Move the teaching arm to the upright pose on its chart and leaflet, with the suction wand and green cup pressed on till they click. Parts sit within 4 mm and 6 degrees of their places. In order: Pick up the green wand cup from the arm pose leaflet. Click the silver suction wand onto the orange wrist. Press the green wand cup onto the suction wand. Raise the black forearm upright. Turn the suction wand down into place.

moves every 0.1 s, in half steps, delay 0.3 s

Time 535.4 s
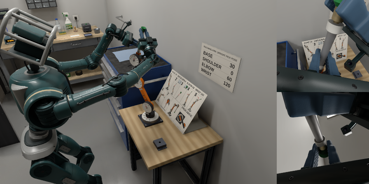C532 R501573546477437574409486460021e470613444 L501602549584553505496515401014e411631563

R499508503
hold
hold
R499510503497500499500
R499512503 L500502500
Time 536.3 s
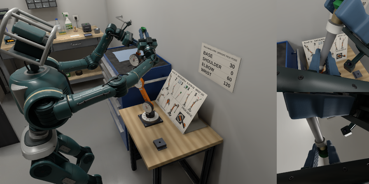C532 R501573546477437574409486460021e470613444 L501602549584553505496515401014e411631564

R496522505
hold
R496520505
hold
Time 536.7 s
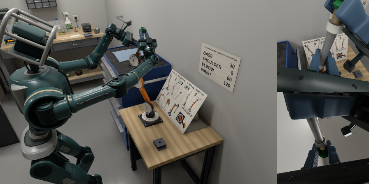C532 R501574546478436574409486461021e470614444 L501602549584554505496516401014e411631564

hold
R498516504
R498512504
R499508503 L502498499
R501502502
R502496499 L502500499
R502492499
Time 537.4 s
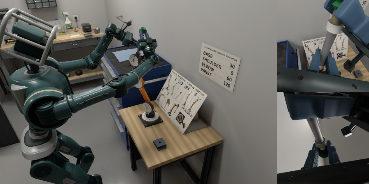C532 R501574546478437574409486461021e470614444 L501602549584554505496516401014e411631564

hold
R503492498
L500502500
R502492499
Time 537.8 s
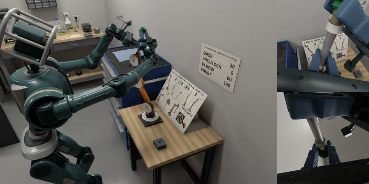C532 R501574546477438575409486461021e470613444 L501602549584554505496515401014e411631564

R500500500500500500500
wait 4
R500500500500500500515 L500502500498500501522
hold
hold
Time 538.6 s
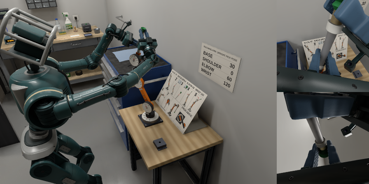C532 R501574546477438575409486461021e470613444 L501602549584554505496515401014e411631564

R500500500 L500500500
hold
hold
R501504494500500500504 L496496500500500500504
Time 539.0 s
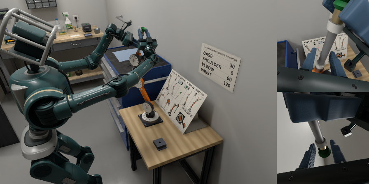C532 R501574546477438575409486461036e470613443 L501602549584554505496515401036e411631563

R505508485 L483490499
R511518469 L466480498499498498500
R515530455 L447474495497494499500
R519544443496506498500 L441476492493486500500
R519556429491518496500 L450484491486476497500e490496511
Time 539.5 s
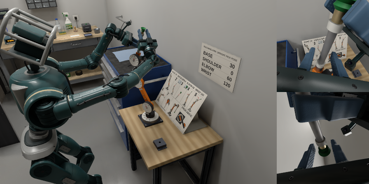C532 R501575545477438575409486461040e471614442 L500602549584554505496515401040e410630564

R520562419483528492500 L460494492483468496523e482484521
R516558417476536489500 L471502492485466495500e482474521
R511552415472542485500 L476504496485464495540e482468521
R504550408466544483500 L479508497487464494500e486464516
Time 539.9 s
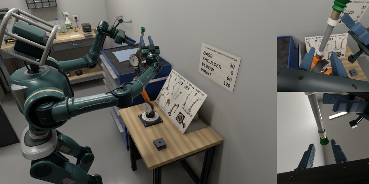C532 R505583533481440578407486467040e477619426 L489597548584553510506509401040e408630567

R500548401462544481500 L482508497487466494540e486466516
R496548396458542482500 L483508496487466494536e490462511
R494546395454540479500 L483508496489464493500e494460506
R493544391451538479500 L483508496489464490500e499458498
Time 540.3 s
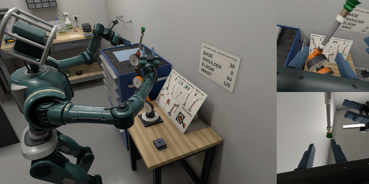C532 R508595515502458591400492498040e478622396 L483598547582551527532498405072e404623571

R494548388450536480500 L483512496487464491500e499460498
R495546390448534481500e436466408 L485512498487464491500e501458494
R494542388445532480500 L485512495489466490500e504456491
R491546388444528483500 L484516493490466487500e504464491
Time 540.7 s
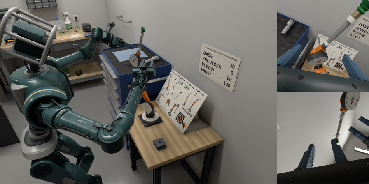C532 R506606489530491595406515531040e465622364 L479600546575549545558487419108e403613572

R493544387443524484500 L483518492488468484500e504464488
R493544387440522488500 L481522488486470481500e502472492
R493542391441520489500 L480526484483480477500e494480499
R493538398445516492500 L485528479481494474500e484494512
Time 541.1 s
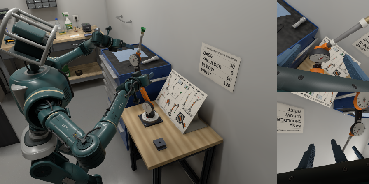C532 R505614468549517586417539540040e454617351 L476602545566547558573477435108e403607571

R494534407449512494500 L488534481479504473500e474506523
R494528419457510496500 L494536483479512473500e468510527
R496524434466508498500 L503540489481512477500e468510525
R497520446471506499500 L513544499482506483500e478516518
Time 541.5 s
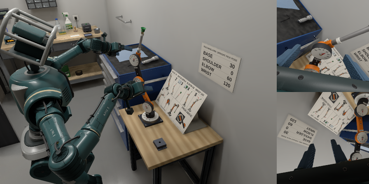C532 R503623445563543565427561530040e441617342 L473607541565543563576458450108e402603571

R497516454478504499500 L523542507487502487500
R497512462484502501500 L526532512
R498510471489502502500 L522520512
hold
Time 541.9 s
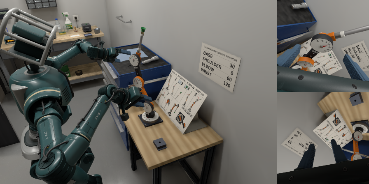C532 R502629430567557547430569517040e435618338 L473615539576538552563439453108e396605576

L502502503
R500500500
L500500500
L508502505
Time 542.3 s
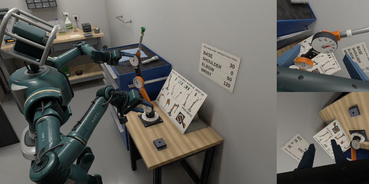C532 R502631424568561541430570512040e431618337 L477620541577537551561436454108e396609577

L525504517501500497500
L540508527
L545516531501500497500
L542516526
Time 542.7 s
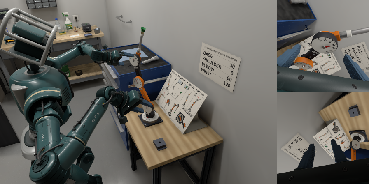C532 R502631423568561541430570512040e431618337 L478620542577537551561436454108e396609577

L534514521
L522510512e502500499
hold
hold
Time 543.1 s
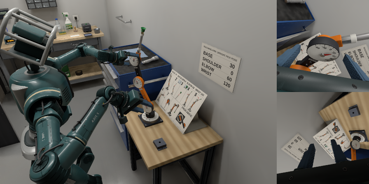C532 R502631424568561541430570512040e431618337 L487623548578536552560435454108e396612577

L500500500
L501500502500500500460
hold
hold
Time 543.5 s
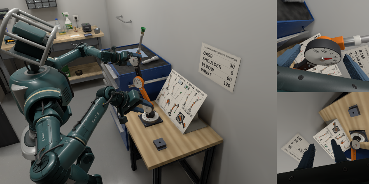C532 R502631424568561541430570512040e432619337 L489624549578535551560435454108e396612577

hold
hold
hold
L503498501499502498500
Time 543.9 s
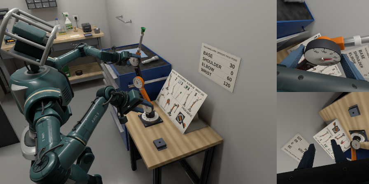C532 R502631424568561541430570512040e432619337 L490624549578535551560435454085e396612577

L510498505499510498500
L519498512499518498500
L527498516499528498500
L534498517497532499500
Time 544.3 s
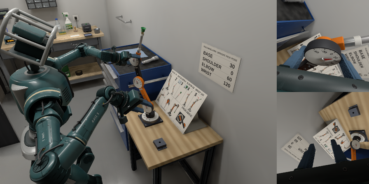C532 R502631424568561541430570512040e432619337 L490624550578536551560435453080e396612577

L536498515499534498500
L539498513498536497500
L541498512498536497500
L541498510498536497500e487494506
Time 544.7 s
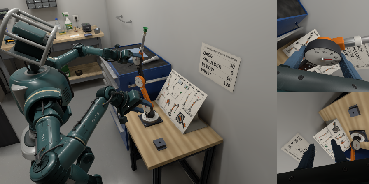C532 R502631424568561541430570512040e432619337 L495624553586536536551435443080e390614580

L542500507496536498500
L542500502496536498500
L540500501496534498500
L542498500498534497500
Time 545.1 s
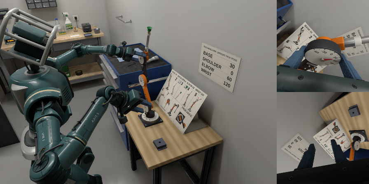C532 R502631424568561541430570512040e431618337 L504624556593537508531435430080e386613583

L544496499498532497500
L543494494499530498500
L542486481500530500500e557540467
L537478461506528499500
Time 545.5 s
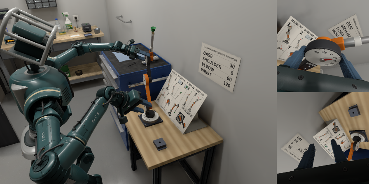C532 R502631424568561541430570512040e431618337 L512624556592537486514435425080e388611581

L519468429517520497500
L505462402527510495500
L494464388532504494500
L489472391532502494500
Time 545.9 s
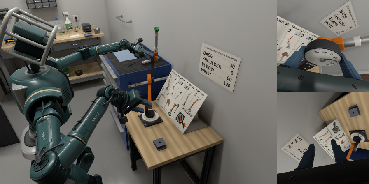C532 R502631424568561541430570512040e431618337 L519624553585537463494436424080e399619575

L485480394532502494500
L485488401532504494500
L487498411533506493500
L487504426533504493500
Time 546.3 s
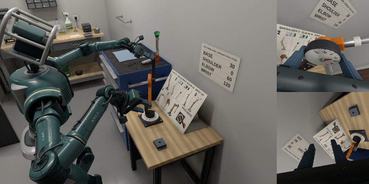C532 R502631424568561541430570512040e431618337 L519618534585543470490457410080e402608572

L486512436538502493500
L487518442543502494500
L489524455546500495500e520470464
L490528461545500496500
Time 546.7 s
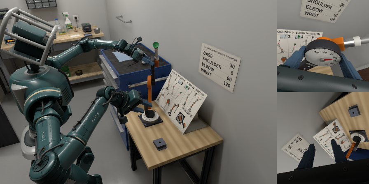C532 R502631423568561541430570512040e431618337 L517617516586546479488478403080e406599566

L489530464543498497500
L489534464543498497500
L490536469542498495500
L488540470542498495500e523478450
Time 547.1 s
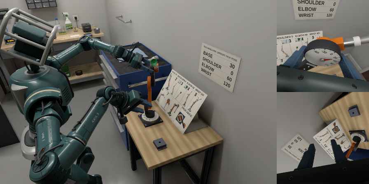C532 R502631423568561541430570512040e431618337 L516621505588546490486505401080e410594559

L491538475540496496500
L492538479536496497500
L492536484531496497500
L494530490525496499500
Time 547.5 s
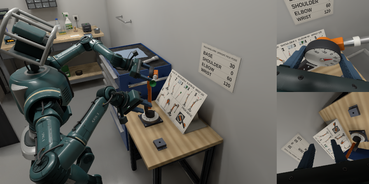C532 R502631423568561541430570512040e431618337 L514627496590543502486533407080e415591550

L494524494521496499500
L494518499514496500500
L495510503507496500500
hold
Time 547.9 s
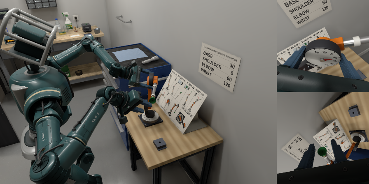C532 R502631423568561541430570512040e431618337 L514633491591539511488553416080e419591542

hold
L500500500500500500500
hold
hold
hold
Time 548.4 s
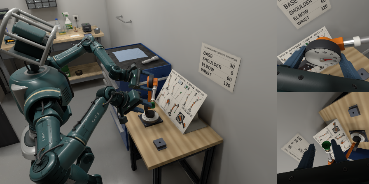C532 R502631423568561541430570512040e431618337 L513635490591538513488557419080e420591540

hold
L500500500500500500517
hold
hold
hold
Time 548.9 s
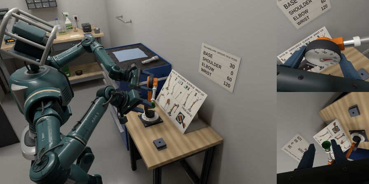C532 R502631424568561541430570512040e431618337 L513635490591538513488557419080e420591540

hold
hold
R500496512498502501500 L494498501500498500506
R500490531495504508500 L483498503502498499500
R501482554492506514500 L468492501503498501500
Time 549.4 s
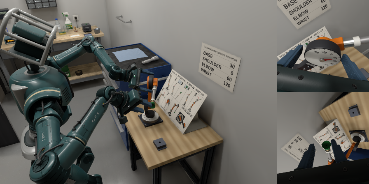C532 R502631424568561541430570512040e431618337 L513635490591538513488557419097e420591540

R501476573490510518500 L455484500
R502474586489512521500 L441476499500498500500
R505478591488512522500 L425476509e469466526
R508488585488510519500 L419478522e461466539
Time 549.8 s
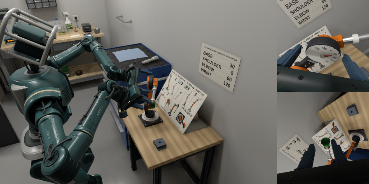C532 R502629429565566538426567512040e441616342 L510634490591538515489558419103e419590541

R512500573489510516500 L418482539e452472551
R516512552492508514500 L427490553e449482558
R517522532495506510500 L436496556e447490559
R515522512 L447498552e451496554
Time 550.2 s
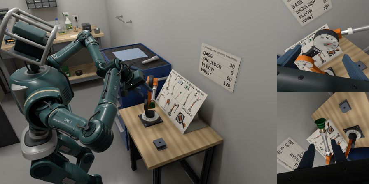C532 R503624447557578527418556513040e463608363 L495629492591538515490558419103e413583547

R507512503 L456500546e455498545
R502502499500500500500 L465500538
R500500500 L471500530
L481500519
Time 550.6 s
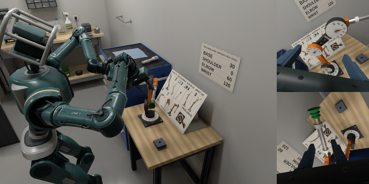C532 R506628455552583520415550514040e469606373 L481627503591538515489558419103e402581559

L492500510
hold
hold
R511516503e499498498
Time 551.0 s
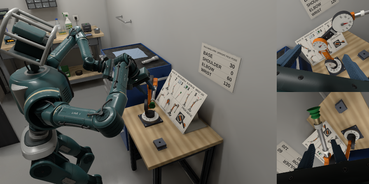C532 R506628455552583520415550514040e469606373 L475627509591538515490558419103e396581565

R522534505
R529542505
R528544506
R521536508
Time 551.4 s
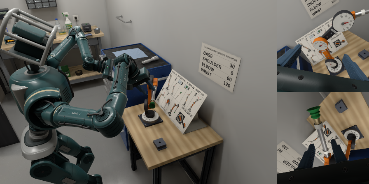C532 R507629455552583520415550514040e469606373 L475627510591538516490558419103e395581566

R516524507
R507514503
R503504501
R500500500
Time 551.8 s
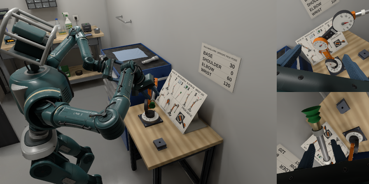C532 R513638457552583520415550514040e470609374 L475627510591538516490558419103e395581566

R500500500500502500460
hold
hold
hold
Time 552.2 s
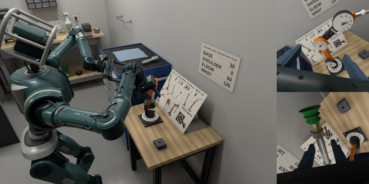C532 R514640457552583520415550514040e470610374 L475627510591538516490558419103e395581565

hold
hold
R500500500502500499500
R501508502508500497500
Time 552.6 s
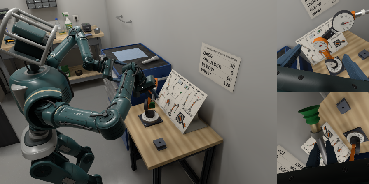C532 R514640457552583520415550515014e470610374 L475627510591538516490558419103e395581565

R500516504515500498500
R503528508526500496500
R502534511530500495500
R503536512535500495500
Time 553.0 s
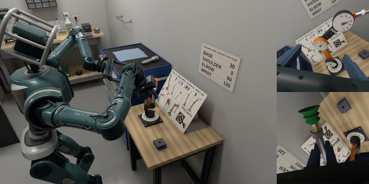C532 R514640457553582521415550516013e470611373 L475627510591538516490558419103e395581565

R502536515535500495500
R503536517535500495500
R503536520536500494500
R504534521536500494500
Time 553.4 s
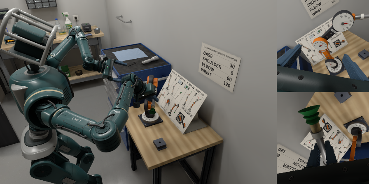C532 R514647459555574539417548526013e466617366 L475627510591538516490558419103e395581566

R503532524536500494500
R504530526535500495500
R505528530536500494500
R504528533536500494500
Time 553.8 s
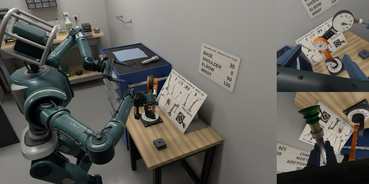C532 R515654464558558557419543539013e462624360 L475627510591538516490558419103e395581566

R504526533536500497500
R503524536536498497500
R503522538536498497500
R503520538535498495500
